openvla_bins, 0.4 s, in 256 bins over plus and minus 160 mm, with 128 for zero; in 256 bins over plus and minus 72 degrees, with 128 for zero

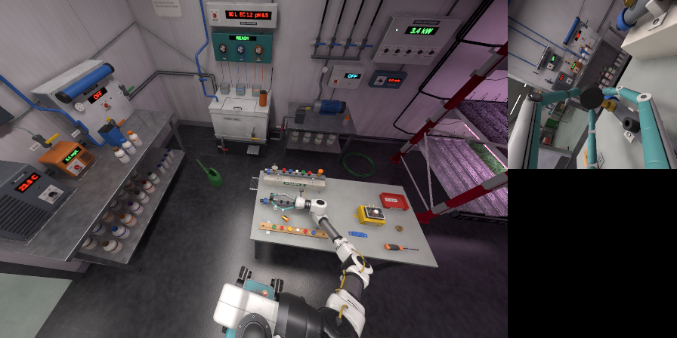R 131 191 1129, -93 -14 33, 17 63 76, 49, tips 0 -33 200, 27 14 200, -25 14 199. Base. Camera 1120, 0 -60 -80

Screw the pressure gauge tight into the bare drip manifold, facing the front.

126 126 126 114 161 102 98 128 121 128 135 132 128 121 132 128 128 128 128
